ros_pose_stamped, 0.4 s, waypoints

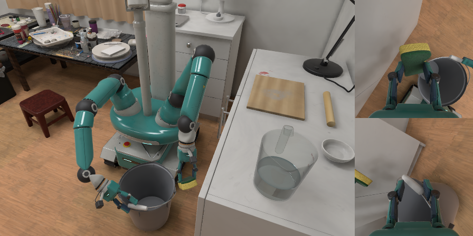R 587 181 305, -3 82 -57, 42 -51 -75, 46. L 445 386 430, 36 17 -92, 53 -85 5, 46. Camera 1038 575 1254, -72 -29 -63, -37 93 0
right_pose: {position: {x: 0.5872, y: 0.1809, z: 0.3052}, orientation: {x: -0.865, y: -0.199, z: -0.088, w: 0.453}}
right_gripper: {position: 0.0463}
left_pose: {position: {x: 0.4450, y: 0.3858, z: 0.4303}, orientation: {x: -0.940, y: -0.272, z: -0.201, w: 0.034}}
left_gripper: {position: 0.0461}

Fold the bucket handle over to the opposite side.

right_pose: {position: {x: 0.5464, y: 0.1754, z: 0.3552}, orientation: {x: -0.802, y: -0.379, z: -0.158, w: 0.434}}
right_gripper: {position: 0.0462}
left_pose: {position: {x: 0.4454, y: 0.3861, z: 0.4304}, orientation: {x: -0.940, y: -0.272, z: -0.201, w: 0.034}}
left_gripper: {position: 0.0455}
